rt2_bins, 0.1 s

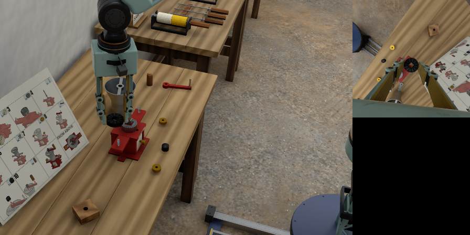R 900 450 220, 1 1 -100, 85 52 2, 53. Camera 446 1470 1078, 20 -77 -61, -95 -29 6

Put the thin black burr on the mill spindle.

0 128 116 143 128 128 130 192
